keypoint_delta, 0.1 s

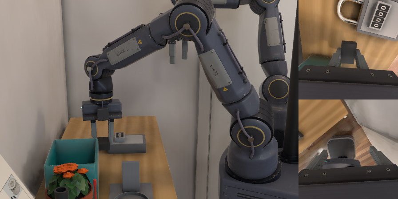R 113 228 1436, 0 100 0, 45 0 89, 110. L -138 412 1046, 0 100 0, 98 0 20, 35. Base. Camera 476, 0 26 96, 100 0 0

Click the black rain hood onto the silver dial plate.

R500500500500500500500500500 L516472537492500494509500505 B500500500
